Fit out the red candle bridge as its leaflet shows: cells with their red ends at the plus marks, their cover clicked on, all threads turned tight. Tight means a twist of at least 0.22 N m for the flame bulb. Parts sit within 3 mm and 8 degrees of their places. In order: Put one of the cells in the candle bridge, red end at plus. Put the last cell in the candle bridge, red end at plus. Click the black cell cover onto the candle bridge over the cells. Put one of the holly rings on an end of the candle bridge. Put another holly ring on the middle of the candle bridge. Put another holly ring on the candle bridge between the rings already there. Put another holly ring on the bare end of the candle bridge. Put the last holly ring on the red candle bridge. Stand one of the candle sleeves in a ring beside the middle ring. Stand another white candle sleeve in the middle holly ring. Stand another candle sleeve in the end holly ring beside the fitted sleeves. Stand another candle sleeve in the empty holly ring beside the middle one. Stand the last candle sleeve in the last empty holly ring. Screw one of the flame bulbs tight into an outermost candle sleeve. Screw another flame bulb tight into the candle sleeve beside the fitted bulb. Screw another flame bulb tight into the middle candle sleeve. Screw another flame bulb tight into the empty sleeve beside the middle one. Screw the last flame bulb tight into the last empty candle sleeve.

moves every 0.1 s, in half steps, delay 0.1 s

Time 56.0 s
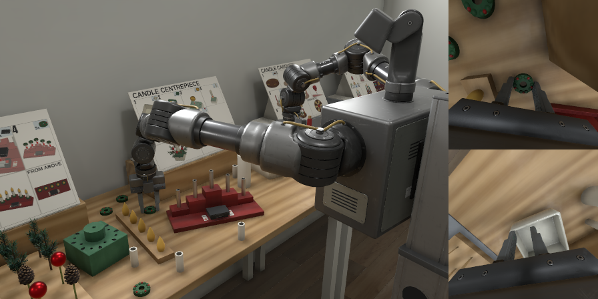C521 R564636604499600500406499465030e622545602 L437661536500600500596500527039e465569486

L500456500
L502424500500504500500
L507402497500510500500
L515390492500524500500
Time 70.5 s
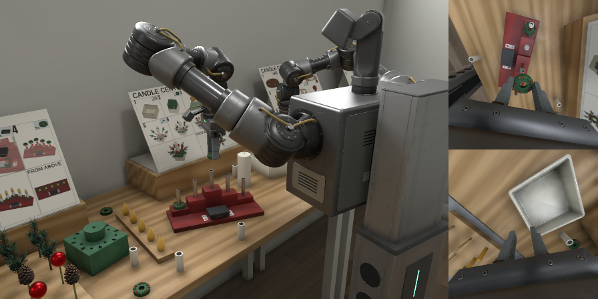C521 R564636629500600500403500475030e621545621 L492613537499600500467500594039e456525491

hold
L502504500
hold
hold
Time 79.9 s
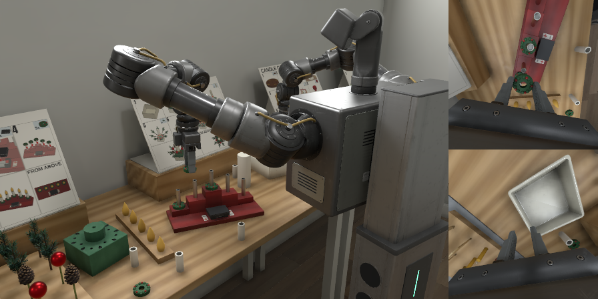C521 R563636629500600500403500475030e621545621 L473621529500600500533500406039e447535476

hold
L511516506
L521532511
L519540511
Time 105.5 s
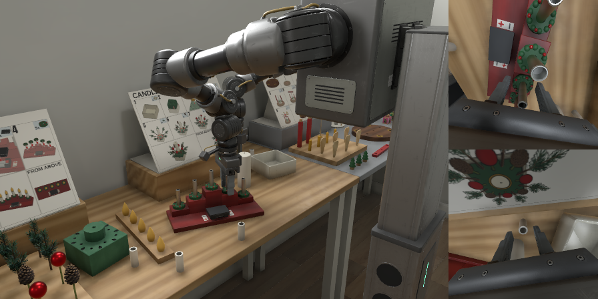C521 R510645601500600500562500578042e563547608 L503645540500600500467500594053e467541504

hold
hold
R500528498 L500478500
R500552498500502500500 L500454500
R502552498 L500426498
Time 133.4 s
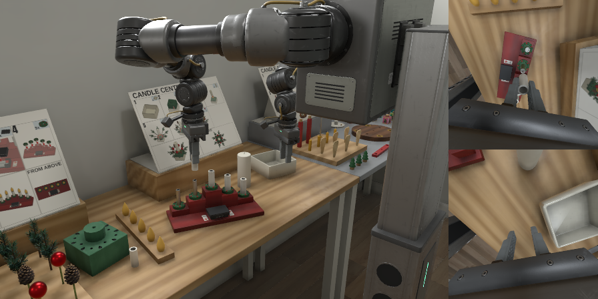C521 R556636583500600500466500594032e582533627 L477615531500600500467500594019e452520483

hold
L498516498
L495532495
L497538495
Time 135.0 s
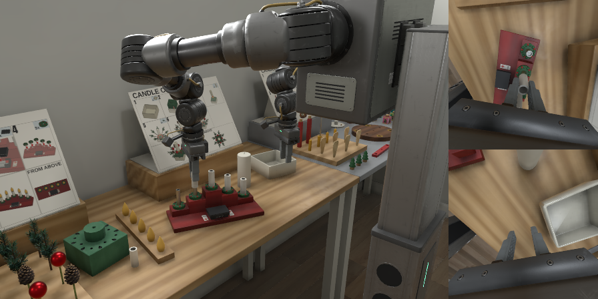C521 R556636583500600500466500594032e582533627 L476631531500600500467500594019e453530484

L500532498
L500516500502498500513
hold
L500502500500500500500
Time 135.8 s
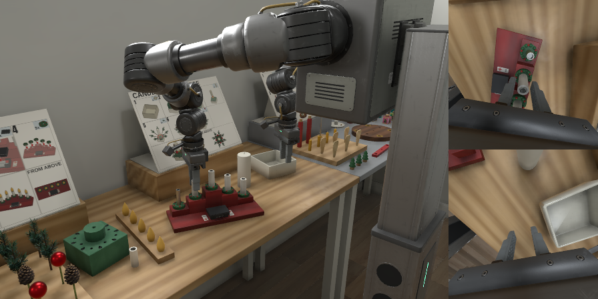C521 R556636583500600500466500594032e582533627 L476637531500600500467500594032e454535484

L500460498500500500510
L497444495
L493442491
L483454479500504500500
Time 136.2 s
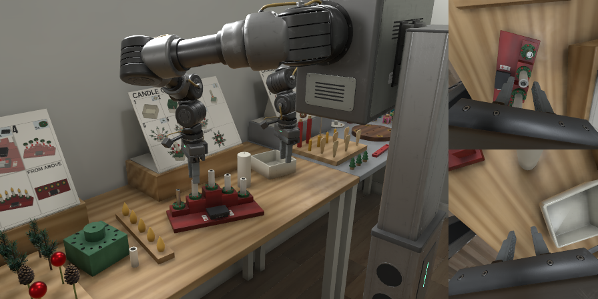C521 R556636583500600500466500594032e582533627 L476629530500600500467500594042e453530483

L473472466500506500500
L456492441500510500500e478478438
L443506421500512500500
L438520410500512500500
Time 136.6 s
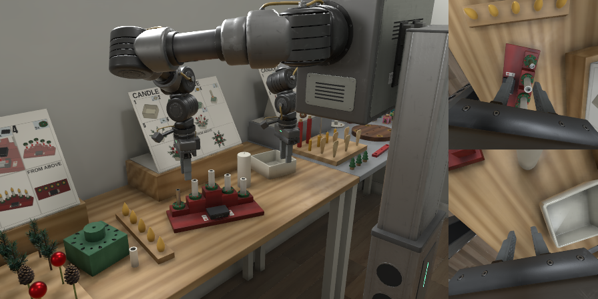C521 R556637583500600500466500594032e582533627 L469624522500600500472500596042e450525475

L438526408500512500500
L444530407500514500500
L446528408500514500500
L451530406500512500500
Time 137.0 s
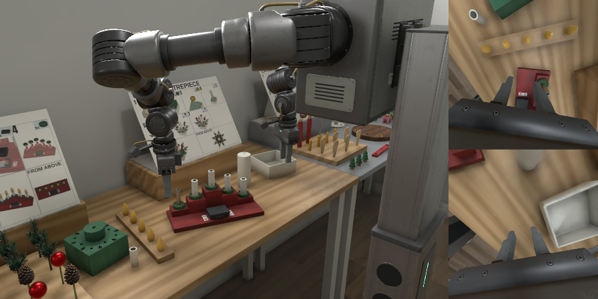C521 R556636583500600500466500594032e582533627 L457629503500600500481500598042e446525456

L451530404500512500500e503502420
L453530402500514500500
L455528403500514500500
L460530399500512500500
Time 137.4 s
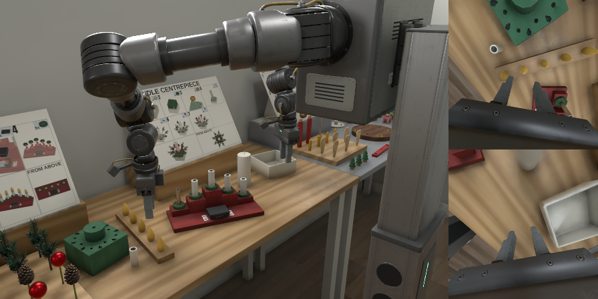C521 R556636583500600500466500594032e582533627 L447635484500600500490500599042e447526439

L465532406500512500500
L472532423500510502500e516518444
L483530449500506502500e513522464
L491526475
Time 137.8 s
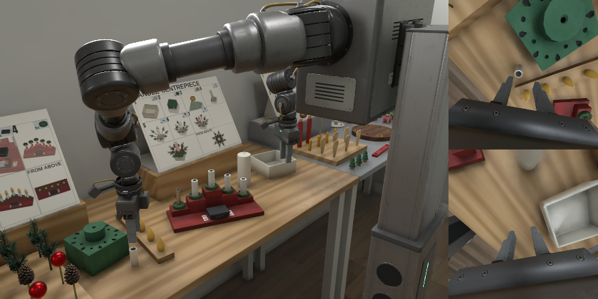C521 R556636583500600500466500594032e582533627 L440642467500600500497500600042e449528425

L497520492500502500500
L500510502
hold
hold
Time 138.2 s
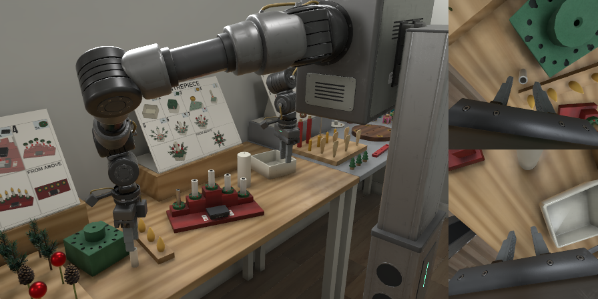C521 R556636583500600500466500594032e582533627 L440645466500600500499500600042e450531424

L500500498
hold
L500514500
L500540500
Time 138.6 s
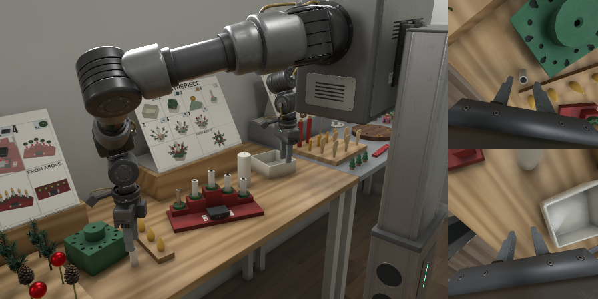C521 R556636583500600500466500594032e582533627 L440645465500600500498500600042e450531424

L500552500
L500542500
L500522500
L502508500
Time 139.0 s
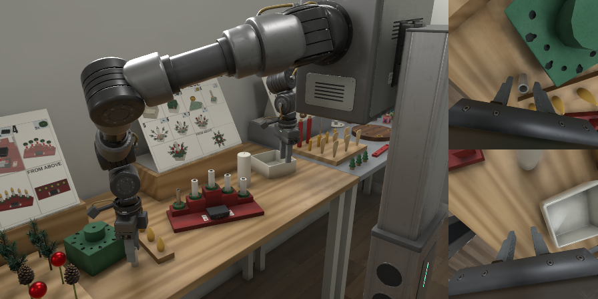C521 R556636583500600500466500594032e582533627 L440654465500600500498500600042e451536427

hold
hold
L500500500500500500460
L500500500500500500460
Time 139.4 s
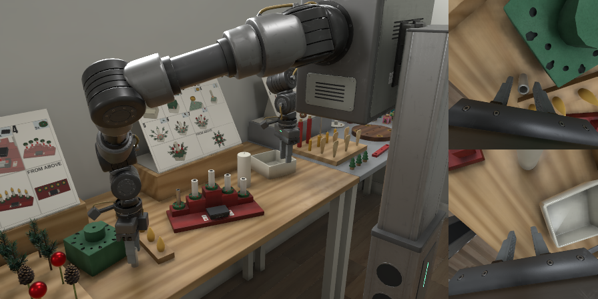C521 R556636583500600500466500594032e582533627 L440655465500600500498500600042e451537427

L500500500500500500460
L500500500500500500472
hold
hold
hold
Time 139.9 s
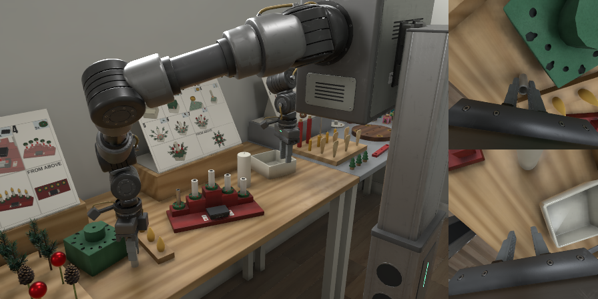C521 R556636583500600500466500594032e582533627 L440655465500600500498500600019e451537427

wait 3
L500480500
L502458502
L506436517
L514426532500498500500e492460501
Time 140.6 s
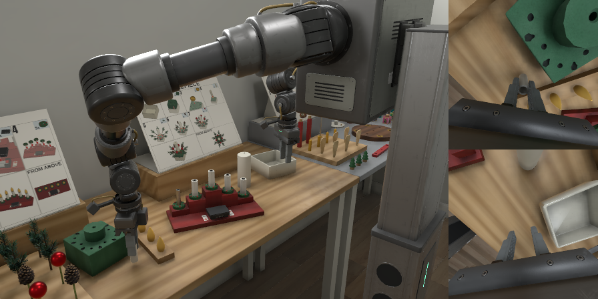C521 R556636583500600500466500594032e582533627 L440648466500600500498500600019e450533425

L524426560e486460524
L531436581498498500500
L537448596498498498500
L538456600498496498500
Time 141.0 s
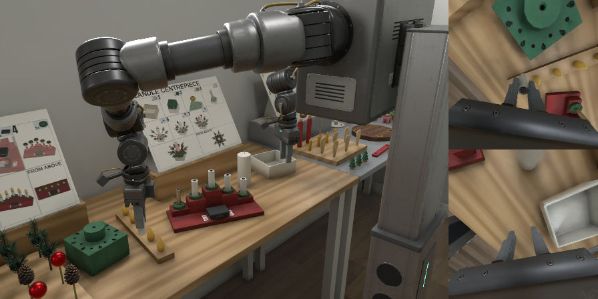C521 R556636583500600500466500594032e582533627 L446634481500600500497500600019e448527433

L540460601
L540460601500498500500
L541462599500498500500
L540462601500496500500e499480593
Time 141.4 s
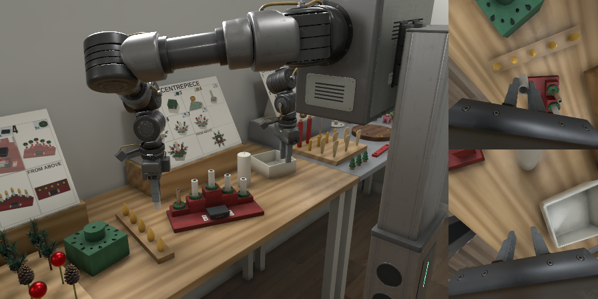C521 R556636583500600500466500594032e582533627 L454627501500600500495500600019e446525450

L538460602
L539462598500498500500
L534472588500498500500
L528484571
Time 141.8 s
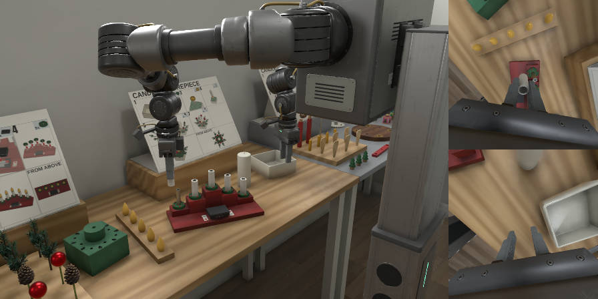C521 R556636583500600500466500594032e582533627 L462619520500600500493500600019e448522469

L518496545
L507504519
L501512504
L500512500
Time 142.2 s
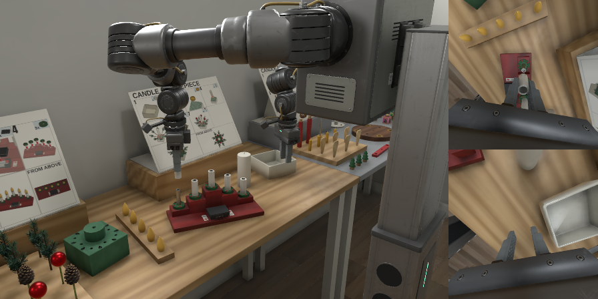C521 R556636583500600500466500594032e582533627 L464620526500600500493500600019e449523475

L500510500
L500504500
hold
hold
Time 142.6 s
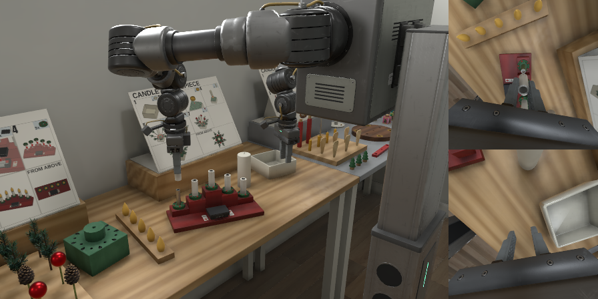C521 R556636583500600500466500594032e582533627 L464621526500600500493500600019e449524475

hold
L498516498
L494532497
L496536499
L498530500
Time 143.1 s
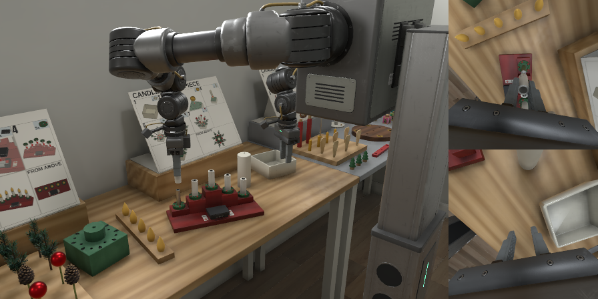C521 R556636583500600500466500594032e582533627 L463625526500600500493500600019e450527475

L500522500
L500518500
L500516500
L500516500
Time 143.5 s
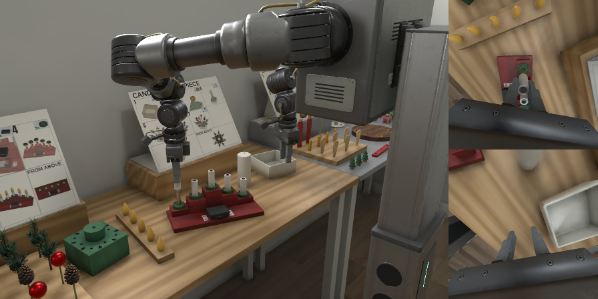C521 R556636583500600500466500594032e582533627 L463629526500600500493500600019e450529475

L500510500
hold
hold
hold
L500522500
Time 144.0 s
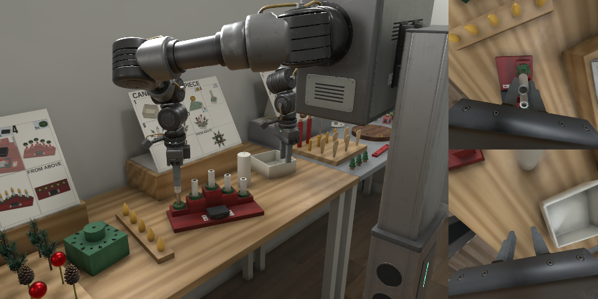C521 R556636583500600500466500594032e582533627 L463631526500600500493500600019e450531476

L500546500
L500558500e510532512
L500548500
L500532500
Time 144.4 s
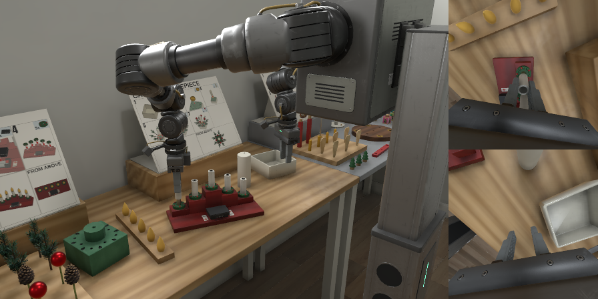C521 R556636583500600500466500594032e582533627 L463640526500600499493501600019e452536478

L500514500502500500513
L500504500
hold
hold
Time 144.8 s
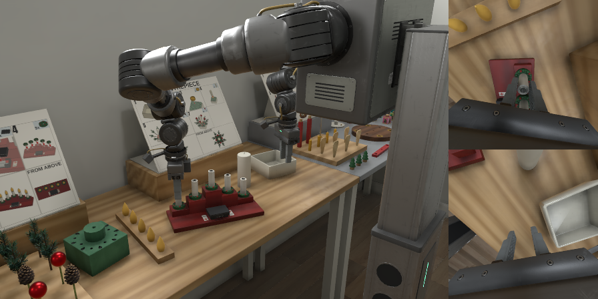C521 R556636583500600500466500594032e582533627 L463643526500600500493500600030e453538477

hold
hold
R485506476497500508468 L502478500
R469512447494500517500 L500456498500498500512
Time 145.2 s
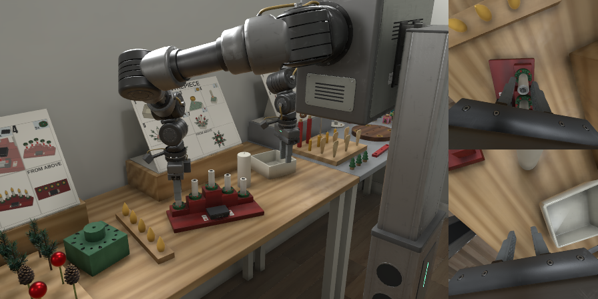C521 R555637581498600499466500594032e582534627 L463642526500600500493500600032e452537477

R453520417490500527500 L497442493500492500500
R443524401489500533500e486558474 L494444485500486500500
R439524392487500536500e488566468 L490460472500470500500
R437524392486500538500e499576467 L482480457500452500500
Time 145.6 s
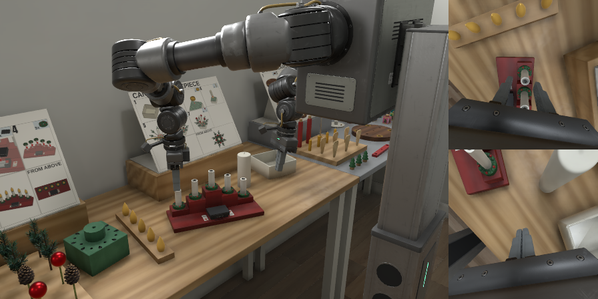C521 R545641563478597492466500594000e579545622 L462631524500600501482499598044e450531472

R437524392486502538500e509586465 L475504434498428500500
R437524390486500538500e514592460 L469520419498410500500
R439522390486500538500e518590456 L466530410500402498500
R442522399487500536500e519588450 L465536408500400500500
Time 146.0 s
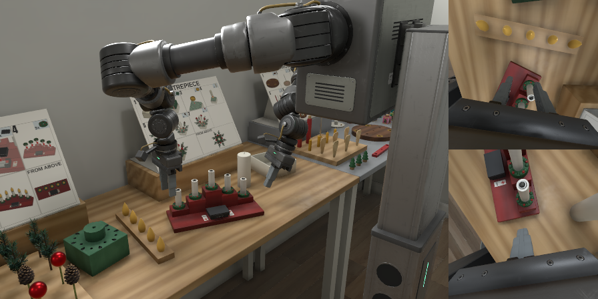C521 R534646544457589485466500594000e580558616 L457633511500600500438500578044e448532462

R454524423490502529500e517572454 L463538408500400500500
R471528449493500519500e511552463 L464540412500402500500
R485526476496500512500e507532477 L468534425500414500500
R495526491e506520487 L478526440500434500500
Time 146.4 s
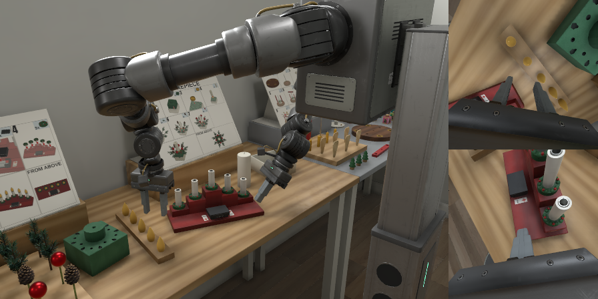C521 R525652530443579480467500594000e582573606 L449642491500600500401500515044e449538441

R498520500 L489514466500462500500
R500518502
R502514500
R502512500
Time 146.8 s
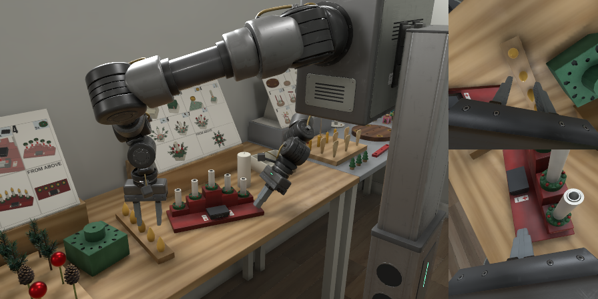C521 R525655530442579480467500594000e583575605 L447643487500600500400500498044e449539437

R500510500
R500508500 L500500500
hold
hold
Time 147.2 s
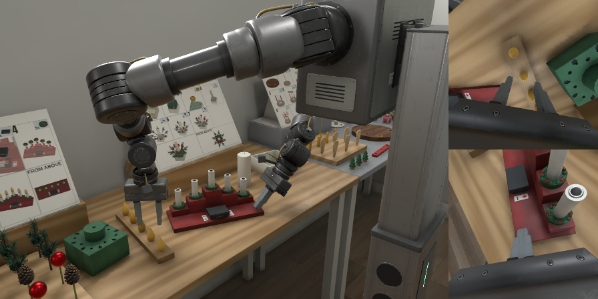C521 R525656530441578480467500594000e583576604 L447643487500600500400500498044e449539437

L498518500
L498538500
L500554498
L500554498
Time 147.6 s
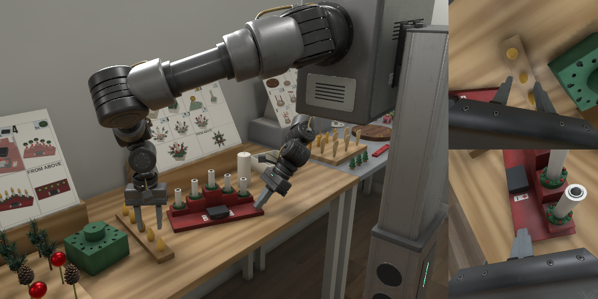C521 R525656530441578479467500594000e583576604 L447648487500600500400500498044e450541438

L500542500
L498526502
L498512500
hold
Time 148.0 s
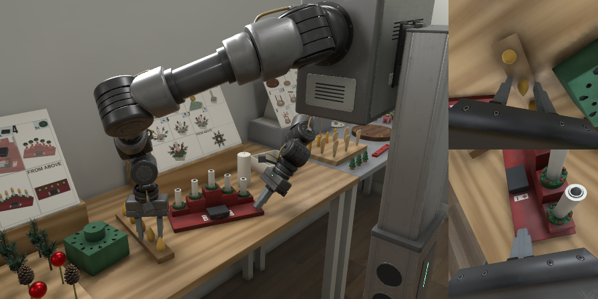C521 R525656530441578479467500594000e583576604 L447656487500600500400500498044e451546440

L500500500
L500500500500500500460
L500500500500500500460
L500500500500500500460
L500500500500500500470
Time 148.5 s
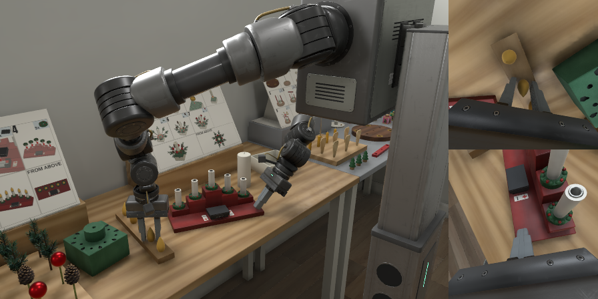C521 R525656530441578479467500594000e583576604 L447656487500600500400500498023e451547440

hold
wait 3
L500482500e494482497
L500458502
L505428511
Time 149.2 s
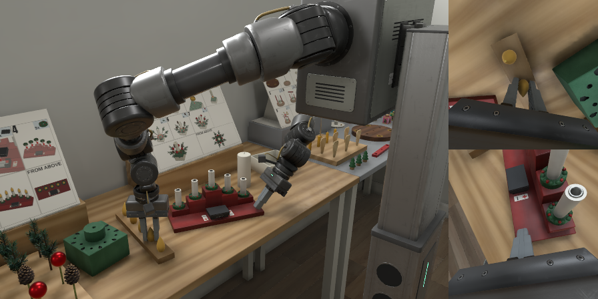C521 R525656530441578479467500594000e583576604 L447655487500600500400500498021e451546440

L513408522
L525406538
L535416553500498500500
L547428567
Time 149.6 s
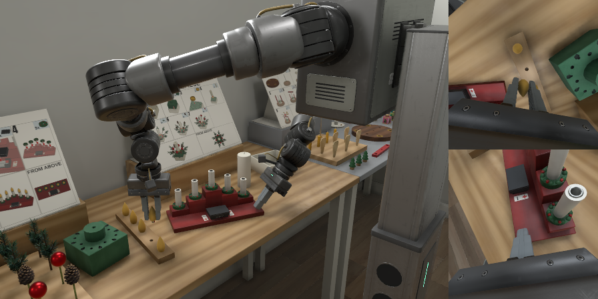C521 R525656530441578480467500594000e583576604 L451636492500600501400500498021e448536440

L554440574498498500500e492476574
L561450579e493468592
L565458580498498498500e496460596
L572464577500498498500e503458604
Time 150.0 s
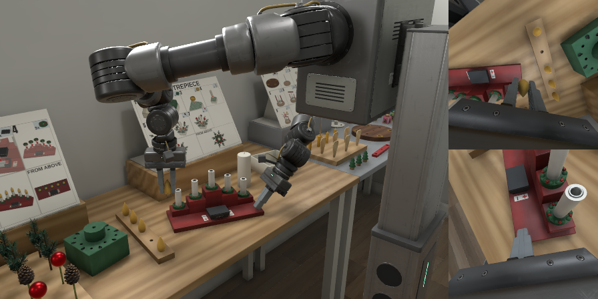C521 R525656530441578479467500594000e583575604 L462624507499600500400499497021e447530457

L576468575500498500500e510466602
L580472574500498500500e517468605
L583474572e524468604
L585474569500498498500e532474603
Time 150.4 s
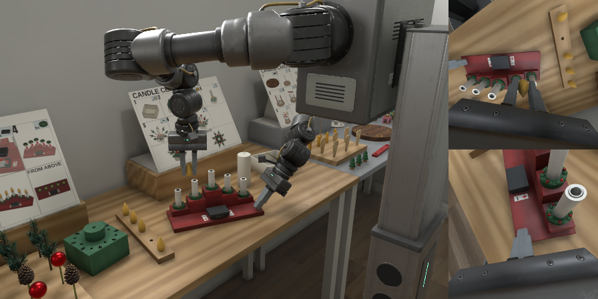C521 R525656530441578479467500594000e583576604 L478618522499600500400499495021e450523478

L588476565e538482600
L592478564500498500500e546474603
L593484558500498500500e552478600
L595494554e558494593
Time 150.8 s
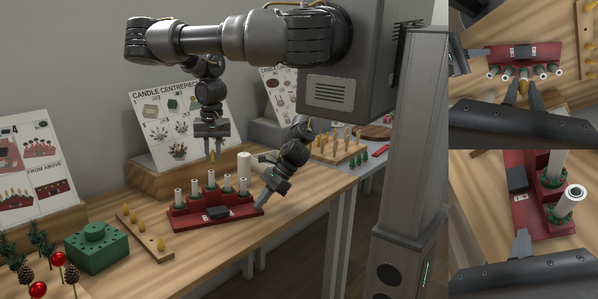C521 R525656530441578479467500594000e583575604 L496613534499600500400499494021e459518498

L594510550500498498500e561516585
L576532537e555532568
L553546526
L530552514
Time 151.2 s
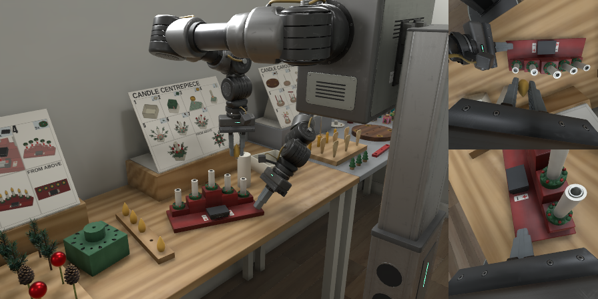C521 R525656530441578479467500594000e583575604 L512615543500600500400500493021e468521510

L513546506
L502528500
hold
L498502500
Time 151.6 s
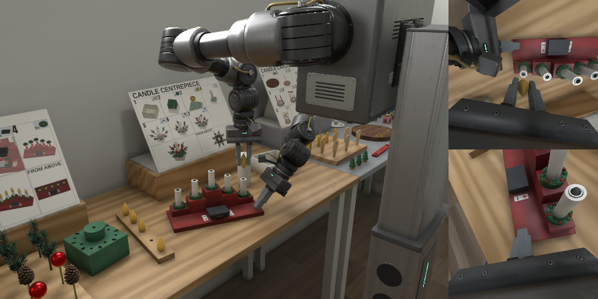C521 R525656530441578479467500594000e583575604 L516624544500600500400500493021e472528513

hold
hold
L500522500
L500542500
L500546500
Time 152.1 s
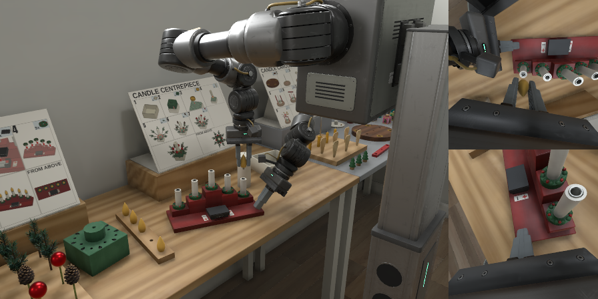C521 R525656530441578479467500594000e583575604 L516626544500600500400500493021e472529513

L498532502
L498520500
L498514500
L500510500
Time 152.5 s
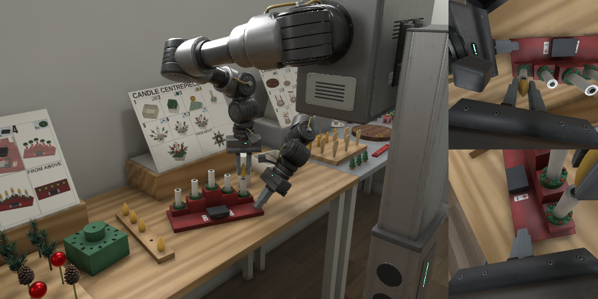C521 R525656530441578479467500594000e583575604 L516633545500600500400500493021e473535513

L500508500500508500500
L500504502500550500500e505484511
L500504502500596500500
L500504502500622500500
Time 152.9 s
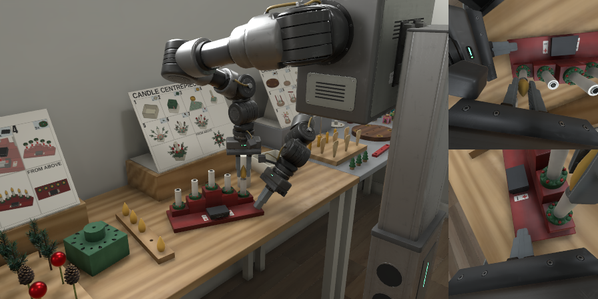C521 R525656530441578480467500594000e583575604 L516634544500600500400500505021e473535513

L500504502500630500500e513472520
L500504502500632500500
L500504502500630502500
L500504502500632502500e507490509
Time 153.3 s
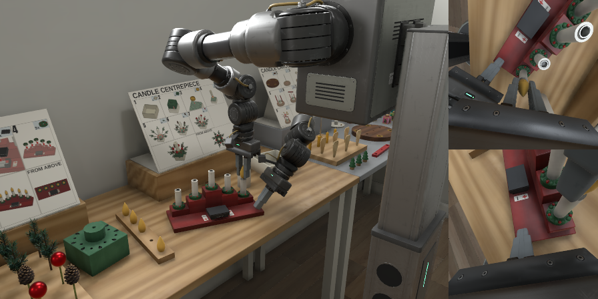C521 R525656530441578480467500594000e583575604 L516634544500600500438500579021e475529516

L500504502500632500500
L500504502500630500500e504504503
L500504502500632500500
L502504500500632500500e502508500
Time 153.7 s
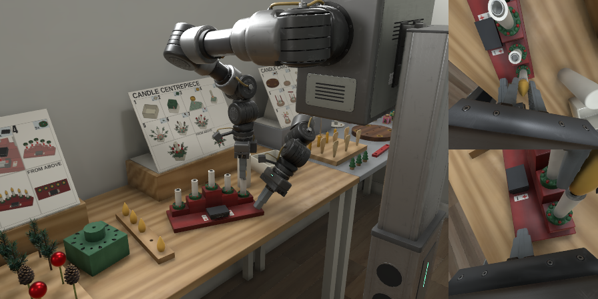C521 R525656530441578479467500594000e583576604 L516634545500600500524500597021e476526518

L502504500500632500500e504504503
L502504500500632500500e498506498
L502504500500632500500e504504503
L500504500500630500500e498504498
